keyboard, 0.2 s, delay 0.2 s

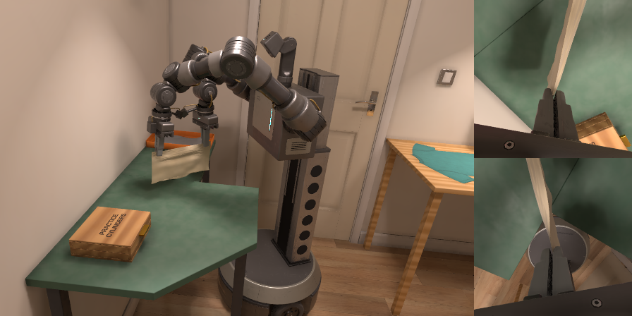R -93 477 1226, 3 100 2, -63 1 77, 2. L -250 477 1104, -8 99 -6, 63 0 -78, 2. Base. Camera 642, 3 40 92, 100 -7 0

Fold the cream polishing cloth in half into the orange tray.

R> r1 x1 L> w1 x1 B 0 0 -6.8
